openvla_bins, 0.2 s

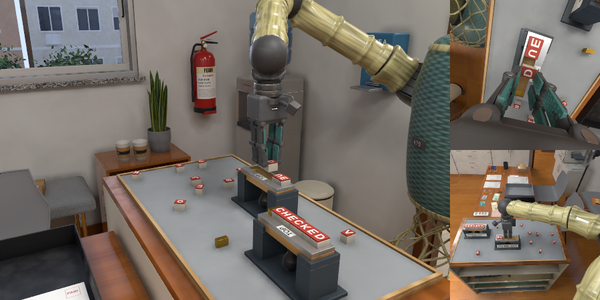R 98 13 926, 1 95 31, -89 15 -44, 25. Camera 445, -1 -95 -31

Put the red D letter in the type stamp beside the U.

128 133 129 128 128 128 0
